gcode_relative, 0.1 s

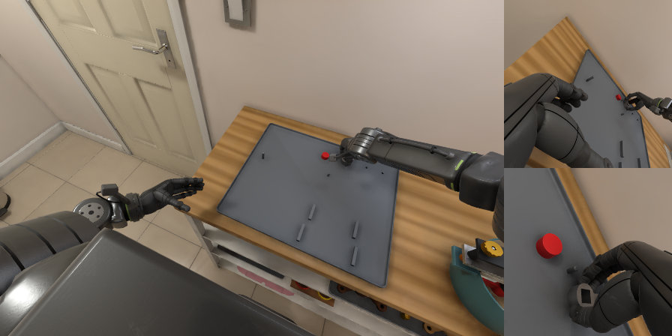R 653 -65 18, 7 -18 -98, 94 35 0, 22, tips 13 23 104, 20 56 105, 6 59 105, -8 34 51, -17 33 46. L 299 265 126, 29 -96 -3, -89 -29 36, 81, tips 13 10 103, 18 -89 104, 3 -90 105, -11 -90 102, -24 -88 86. Base. Camera 119 31 590, 54 24 -81, 41 -91 0

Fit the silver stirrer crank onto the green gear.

T1 G91 G1 X0.1 Y0.2 Z1.6 A0.0 B0.0 C0.0 S7.2
T1 M100 (ring) 0.1 -0.1 -1.1
T1 M100 (little) 0.0 0.0 -1.1
